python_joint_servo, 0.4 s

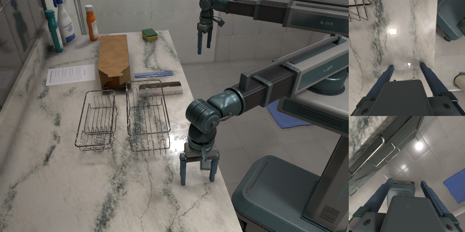R joints -11 108 108 0 -90 11, 657 -53 14, 0 0 -100, 0 -100 0, 80. L joints 71 85 65 0 -90 -116, 227 692 14, 0 0 -100, -71 -71 0, 75. Torso joints 643. Camera -34 1176 689, 45 -63 -63, -81 -58 1
right.servo_j([-0.189, 0.108, 0.108, 0.000, -1.570, 0.188])
right.gripper.move(0.080)
left.servo_j([1.246, 0.085, 0.065, 0.002, -1.572, -2.031])
left.gripper.move(0.075)
torso.move(0.643)

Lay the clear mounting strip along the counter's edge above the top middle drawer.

left.servo_j([1.244, 0.085, 0.065, 0.001, -1.573, -2.030])
left.gripper.move(0.080)
